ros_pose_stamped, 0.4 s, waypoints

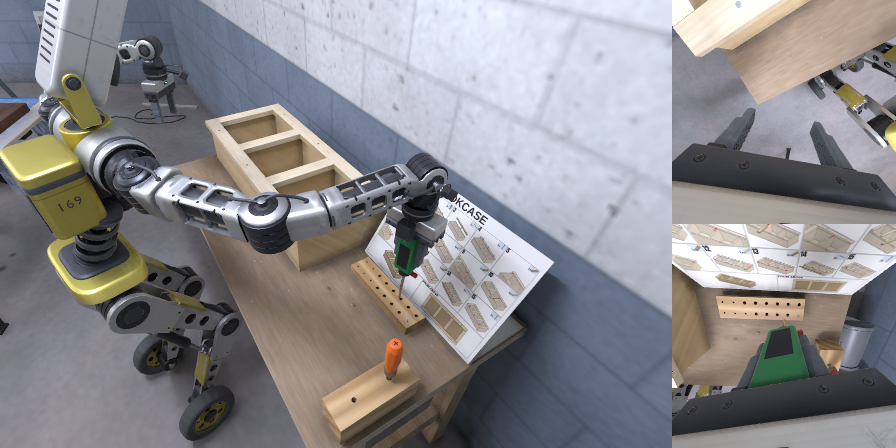R 381 -647 226, -1 1 -100, 0 -100 -1, 42. L 334 300 253, -5 -1 -100, -82 -57 5, 78. Base. Camera -137 -912 810, 55 51 -66, 68 -73 1
right_pose: {position: {x: 0.3810, y: -0.6466, z: 0.2261}, orientation: {x: -1.000, y: 0.000, z: 0.003, w: 0.004}}
right_gripper: {position: 0.0418}
left_pose: {position: {x: 0.3342, y: 0.2999, z: 0.2534}, orientation: {x: 0.886, y: -0.463, z: -0.021, w: 0.016}}
left_gripper: {position: 0.0776}
base: {forward: 0.0000, left: 0.0000, turn_left: 0.000}

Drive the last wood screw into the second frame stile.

right_pose: {position: {x: 0.3756, y: -0.6846, z: 0.2121}, orientation: {x: -1.000, y: 0.005, z: 0.001, w: 0.003}}
right_gripper: {position: 0.0318}
left_pose: {position: {x: 0.3338, y: 0.2995, z: 0.2536}, orientation: {x: 0.886, y: -0.463, z: -0.021, w: 0.016}}
